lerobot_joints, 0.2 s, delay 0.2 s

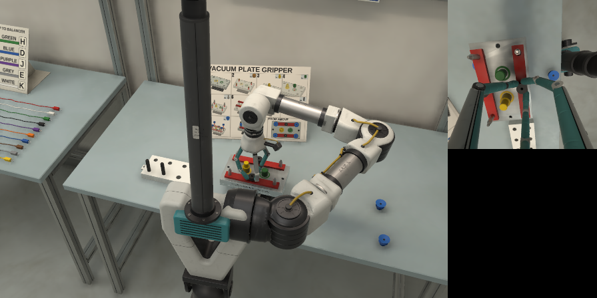R joints 97 38 -84 117 -84 96 122, 397 -66 112, 0 0 -100, -75 67 0, 19, tips 0 -16 198, 13 -5 197, -9 15 198. Torso joints 307. Base. Camera -662 -225 1246, 71 17 -68, 22 -98 -2
{"j1.pos": 97.4, "j2.pos": 37.7, "j3.pos": -84.5, "j4.pos": 117.2, "j5.pos": -84.4, "j6.pos": 96.1, "j7.pos": 121.5, "grip.pos": 11, "thumb_x.pos": 0.0, "thumb_y.pos": -16.0, "thumb_z.pos": 197.7, "index_x.pos": 13.0, "index_y.pos": -4.9, "index_z.pos": 196.8, "middle_x.pos": -8.8, "middle_y.pos": 15.2, "middle_z.pos": 198.0, "t1.pos": 307.4, "forward.pos": 0.0, "left.pos": 0.0, "turn_left.pos": 0.0}

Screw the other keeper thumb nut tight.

{"j1.pos": 100.4, "j2.pos": 35.6, "j3.pos": -83.6, "j4.pos": 115.4, "j5.pos": -81.3, "j6.pos": 97.3, "j7.pos": 121.9, "grip.pos": 11, "thumb_x.pos": 0.0, "thumb_y.pos": -16.1, "thumb_z.pos": 197.1, "index_x.pos": 12.3, "index_y.pos": -3.1, "index_z.pos": 197.0, "middle_x.pos": -11.4, "middle_y.pos": 14.3, "middle_z.pos": 198.5, "t1.pos": 306.7, "forward.pos": -0.1, "left.pos": 0.0, "turn_left.pos": 0.0}
